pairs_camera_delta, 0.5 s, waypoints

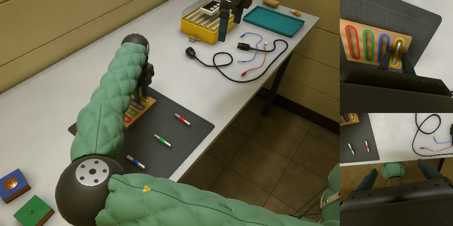R 183 -260 797, 0 66 75, 52 -64 57, 110. L -106 -63 965, 0 66 75, 60 -60 53, 30. Camera 710, 0 -66 -75

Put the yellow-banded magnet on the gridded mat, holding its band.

R: position x=+0 y=+0 z=+0 rotation rx=+0.1 ry=+0.0 rz=+0.0 | L: position x=-1 y=-1 z=-2 grip=-30
